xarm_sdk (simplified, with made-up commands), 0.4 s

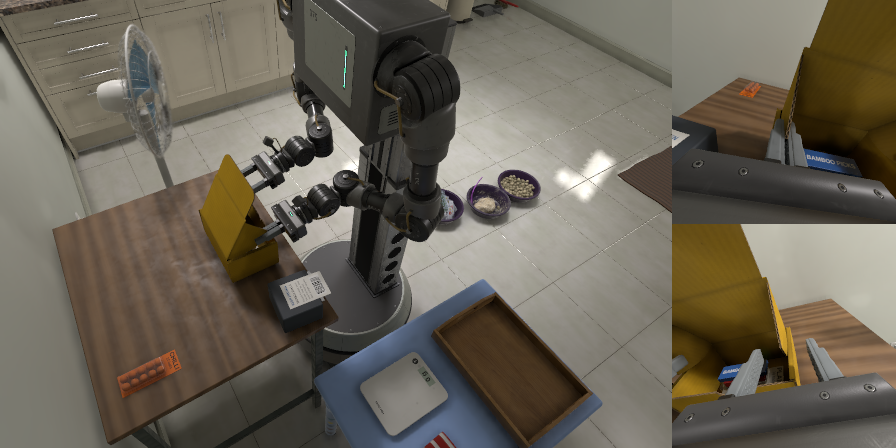R 355 -112 917, 98 5 -21, 5 -100 0, 60. L 387 86 908, 98 3 -18, 4 -100 1, 2. Base. Camera 598 782 1827, -35 -53 -77, -86 51 4
right.set_servo_cartesian([354.9, -112.0, 917.0, 179.2, -77.8, 3.6])
right.set_gripper_position(464)
left.set_servo_cartesian([386.8, 85.7, 907.7, 176.3, -79.7, 5.7])
left.set_gripper_position(17)
base.move(0.0, 0.0, 0.0)

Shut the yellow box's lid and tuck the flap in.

right.set_servo_cartesian([348.1, -161.0, 939.2, 176.6, -63.2, 27.2])
right.set_gripper_position(504)
left.set_servo_cartesian([387.0, 85.1, 908.1, 176.7, -79.9, 5.5])
left.set_gripper_position(0)
base.move(0.1, 0.0, 0.0)
